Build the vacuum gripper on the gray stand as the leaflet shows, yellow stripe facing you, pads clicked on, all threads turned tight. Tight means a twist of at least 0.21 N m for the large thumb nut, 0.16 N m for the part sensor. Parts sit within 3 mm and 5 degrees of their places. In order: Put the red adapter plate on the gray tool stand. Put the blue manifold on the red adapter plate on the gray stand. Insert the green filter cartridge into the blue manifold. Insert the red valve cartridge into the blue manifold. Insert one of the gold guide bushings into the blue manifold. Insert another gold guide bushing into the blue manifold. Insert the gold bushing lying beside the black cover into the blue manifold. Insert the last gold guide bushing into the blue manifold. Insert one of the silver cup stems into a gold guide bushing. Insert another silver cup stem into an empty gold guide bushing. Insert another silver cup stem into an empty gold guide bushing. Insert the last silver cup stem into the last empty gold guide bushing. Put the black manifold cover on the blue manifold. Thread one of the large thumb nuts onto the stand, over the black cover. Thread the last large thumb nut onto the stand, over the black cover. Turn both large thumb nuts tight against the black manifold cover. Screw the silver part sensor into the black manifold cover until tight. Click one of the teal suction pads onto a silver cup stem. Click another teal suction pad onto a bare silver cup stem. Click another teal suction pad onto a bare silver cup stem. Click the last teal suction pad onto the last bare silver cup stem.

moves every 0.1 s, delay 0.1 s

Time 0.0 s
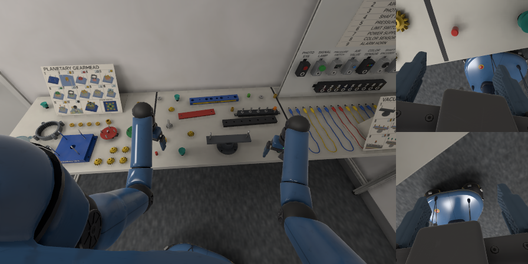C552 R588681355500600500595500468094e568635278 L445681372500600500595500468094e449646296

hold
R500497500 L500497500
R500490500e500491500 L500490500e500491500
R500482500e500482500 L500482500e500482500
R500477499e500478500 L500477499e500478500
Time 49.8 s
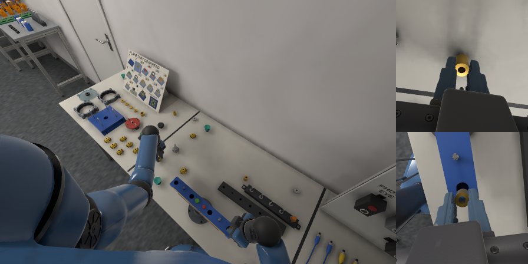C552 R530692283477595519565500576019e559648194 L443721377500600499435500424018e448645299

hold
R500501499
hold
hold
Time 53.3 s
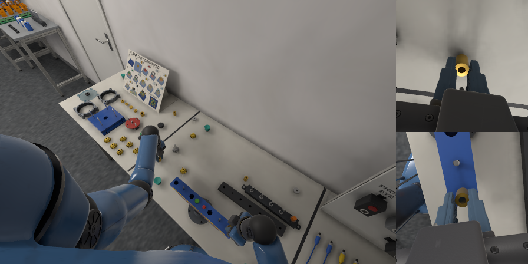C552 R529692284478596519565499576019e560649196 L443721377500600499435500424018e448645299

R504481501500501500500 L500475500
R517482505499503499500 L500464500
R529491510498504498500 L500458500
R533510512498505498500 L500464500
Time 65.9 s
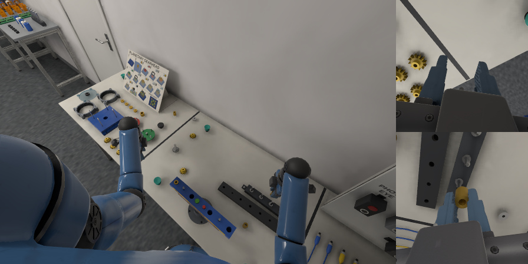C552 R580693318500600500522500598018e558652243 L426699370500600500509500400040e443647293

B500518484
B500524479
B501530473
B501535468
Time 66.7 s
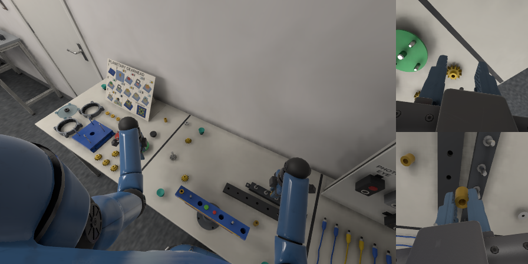C552 R580693318500600500522500598018e558652243 L426699371500600500509500400040e443647293

B502553451
B502555450
B502557449
B503558447
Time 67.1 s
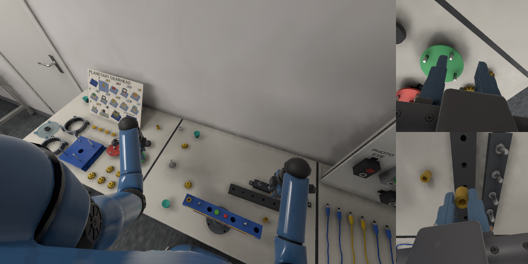C552 R580693318500600500522500598018e558652243 L426699370500600500509500400040e443647293

B503558447
R500500501 B503557448
B503556449
B502554451
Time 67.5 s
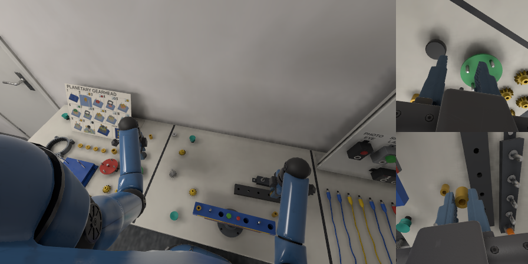C552 R580693318500600500522500598018e559652243 L426699370500600500509500400040e444647293

B502551453
B502548456
B502544459
B501540463
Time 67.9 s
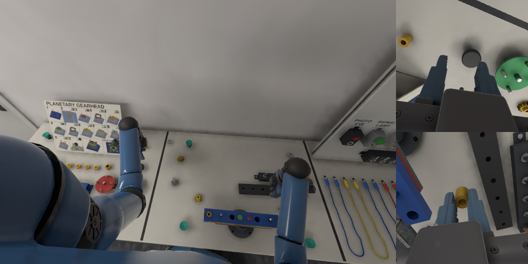C552 R580693318500600500522500598018e559652243 L426699370500600500509500400040e444647293

B501536468
B500531472
B500525477
B500519482
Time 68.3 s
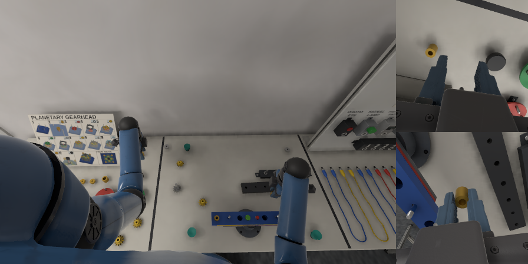C552 R580693317500600500522500598018e559652242 L426700370500600500509500400040e444647292

B500513488
B500507493
hold
hold
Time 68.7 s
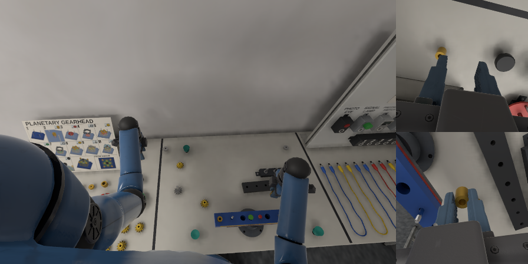C552 R580693318500600500522500598018e559652243 L426700370500600500509500400040e444647292

hold
hold
hold
R505497493500497500500 L493503507500496500500
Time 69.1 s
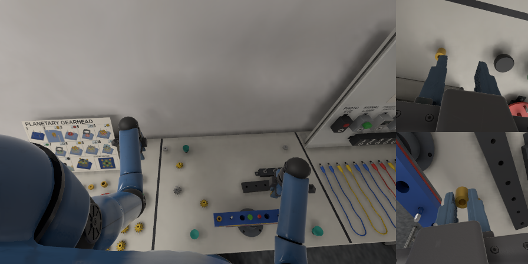C552 R580693318500600500522500598018e558652243 L426699370500600500509500400040e443647293

R512494484500494500500 L486506514500492500500
R518493475500491500500 L482511518500489500500
R523492469500489500500 L481515519500487500500
R524495468500488500500 L486515515500489500500
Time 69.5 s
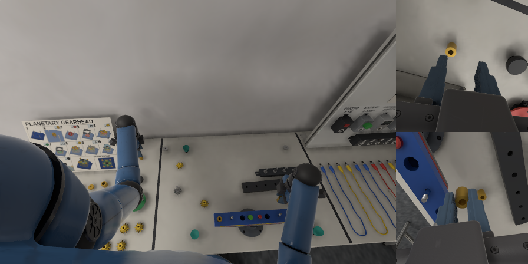C552 R588690307499600500509500600018e558653236 L419704378501600499525499403040e439643301

R522500470500488499500 L492513508501493501500
R515507479499491499500 L496508503501496501500
R508511489499495499500
R504508496
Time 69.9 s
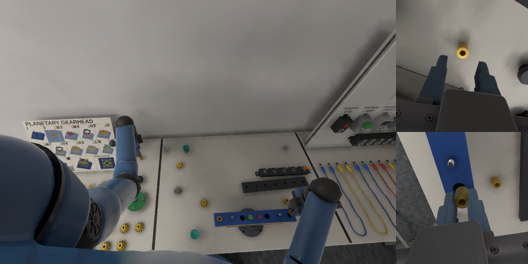C552 R595693298500600500495500600018e556653231 L416708380500600500532500405040e438641304

R501504499500499500500
R500502500
hold
hold
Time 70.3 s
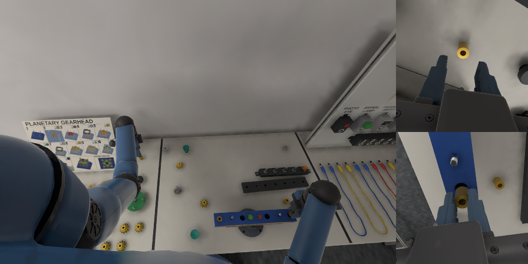C552 R595694298500600500494500600018e556653230 L416708380500600500532500405040e438641304

hold
R500500500
R499501499
R498502499500500502500
R498503499
R500504499
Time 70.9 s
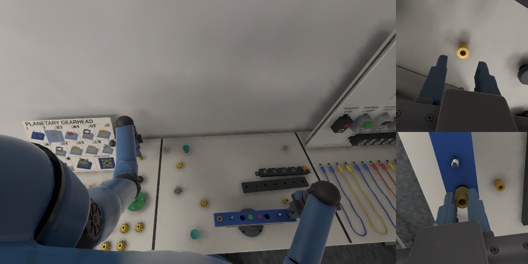C552 R594695298498600500494500600018e556653230 L416708380500600500532500405040e438641303

R500504499
R500502500
R500501500
R500501500
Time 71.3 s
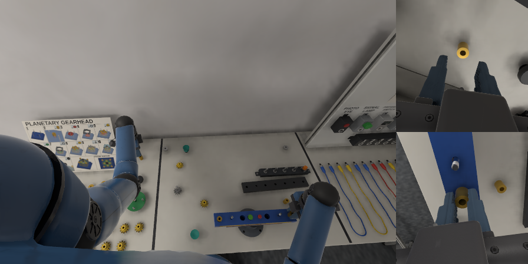C552 R595696298498600500494500600018e556653230 L416708380500600500532500405040e438641303

R500502500
hold
R500502500
R500504499
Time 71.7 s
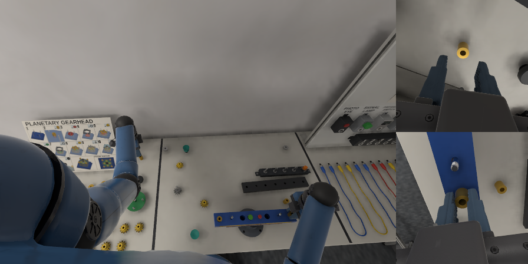C552 R595697298498600500494500600018e556653230 L416708380500600500532500405040e438641303

R500505499
R500505500
R500505500
R500505500500500500515
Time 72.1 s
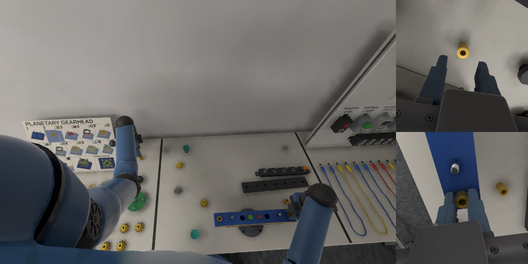C552 R594700297498600500494500600018e556654229 L416708380500600500532500405040e438641303

R500503500
R500500500
hold
hold
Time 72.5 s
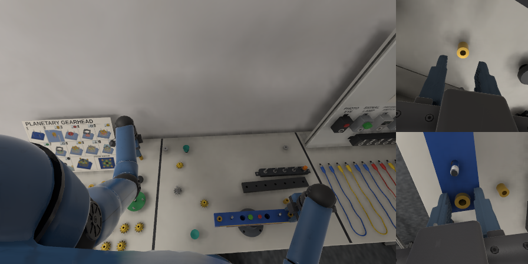C552 R594700298498600500494500600033e556654229 L416708380500600500532500405040e438641303

hold
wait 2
R500497500 L500502500
R501487501500500501500 L500513499
R503478504501500503507 L501524499
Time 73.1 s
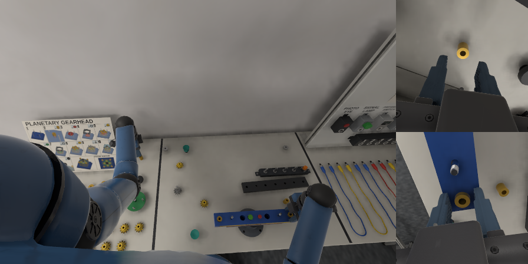C552 R595698298498600500494500600033e556653230 L416711380500600500532500405040e438641304

R510478515502500504500 L501526499
R517484526503500505500 L500521500500500500469
R520498530500500508500 L500514500
R520513529496500510500 L500507500
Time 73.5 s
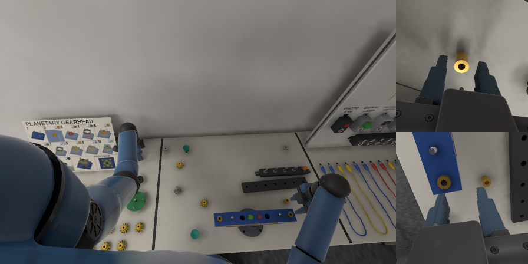C552 R601692307489599502494497600040e564651242 L417720380500600500532500405040e438640306

R518526527497500510500
R516533524499500510500
R510531516500500508500
R505523508500500504500
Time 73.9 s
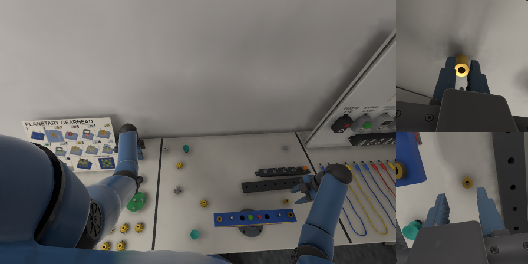C552 R608705317474596498494500600040e575646254 L416721379500600500532500405019e437640306

R501513502501500502500
hold
hold
R500499500500500499500
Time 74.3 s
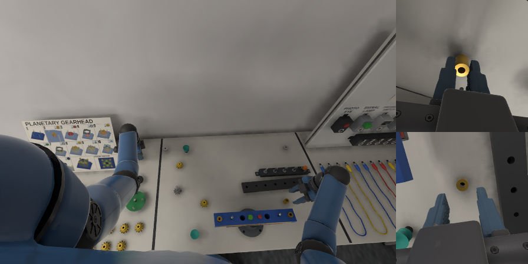C552 R608708318472596499494500600040e577645256 L417721380500600500532500405019e438640306

R500500500
R499502500 L501498500
R496513500 L501489499500501500500
R493524500 L503478497500502500500
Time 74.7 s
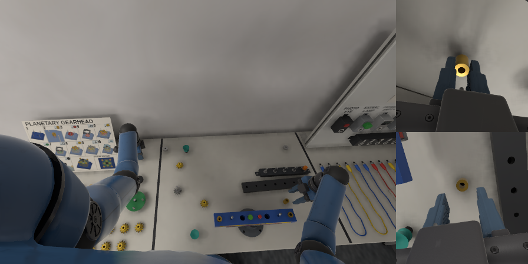C552 R607711318472596499494500600040e576645255 L417719379500600500531500405019e438640305

R493525499 L510469490500505500500
R494521499500500500469 L519464482500508500500
R497513499 L527467475500509500500
R499506499 L532472471499509500500
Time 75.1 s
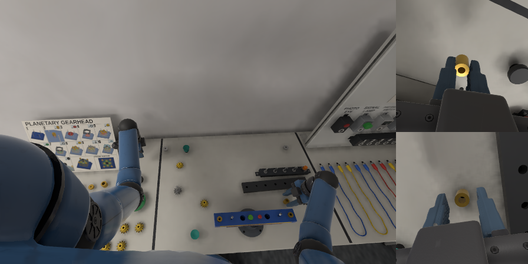C552 R605720318472596498494500600032e576645256 L424704373499600501521501402019e443646294

L535478468499509499500
L537483466499509499500
L538488465499509500500
L539491465499509500500
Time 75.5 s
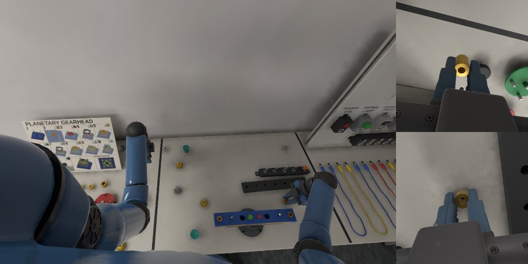C552 R605720318472596498494500600018e576645256 L441696358499600500507501400019e449651279

L539493465500510499500
L539494465500510499500
L538496465499509500500
L535498467499508500500
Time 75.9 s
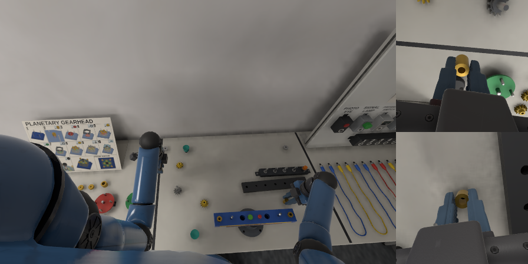C552 R605720318472596498494500600018e576645256 L458693343499600501493501400019e451653265

L528500475499506499500
L519500483499504499500
L510500491
L503501497500501500500
